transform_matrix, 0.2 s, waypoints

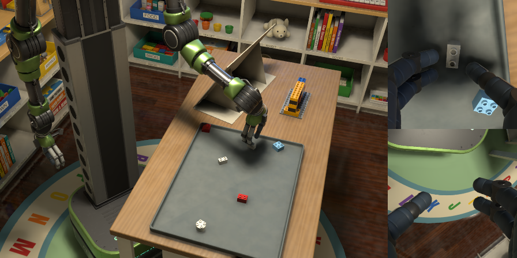R -77 -253 627, 38 8 -92, 90 19 39, 45, tips 0 -32 145, 12 30 147, -12 30 147. L 448 355 834, 0 0 -100, -22 98 0, 29, tips 0 24 146, 12 -23 147, -12 -23 146. Base. Camera 1347 -600 1989, -61 45 -65, 59 81 1
right matrix: -0.202 0.904 0.378 -0.077 0.979 0.186 0.078 -0.253 0.000 0.386 -0.923 0.627; gripper: 0.045; thumb: 0.000 -0.032 0.145; index: 0.012 0.030 0.147; middle: -0.012 0.030 0.147
left matrix: -0.975 -0.222 -0.002 0.448 -0.222 0.975 -0.005 0.355 0.003 -0.004 -1.000 0.834; gripper: 0.029; thumb: 0.000 0.024 0.146; index: 0.012 -0.023 0.147; middle: -0.012 -0.023 0.146
base: 0.000 0.000 0.000

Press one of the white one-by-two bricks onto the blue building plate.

right matrix: -0.202 0.903 0.379 -0.077 0.979 0.187 0.078 -0.252 -0.001 0.386 -0.922 0.627; index: 0.012 0.031 0.147; middle: -0.012 0.031 0.147
left matrix: -0.973 -0.230 0.003 0.444 -0.230 0.973 0.002 0.354 -0.004 0.001 -1.000 0.817; gripper: 0.030; index: 0.012 -0.024 0.147
base: 0.000 0.000 0.001
